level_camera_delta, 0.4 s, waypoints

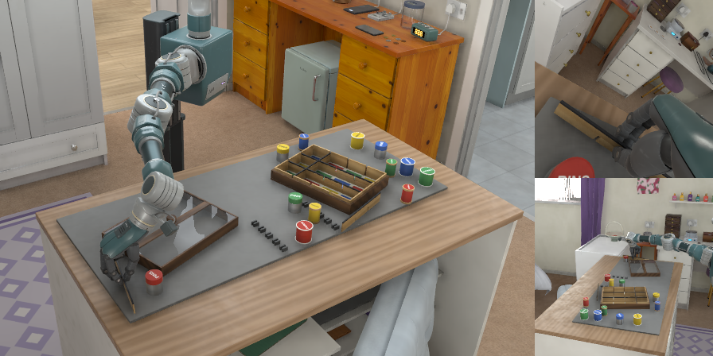R -285 933 1084, -1 100 0, -90 -1 -44, 0, tips 15 39 124, 23 53 125, 6 52 125, -10 43 56, -22 42 51. Base. Camera 1913, 2 52 85, 100 -4 0

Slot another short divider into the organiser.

R500460500499498500500t501513495i498492497m500494496r500500500l500500500 B500500500
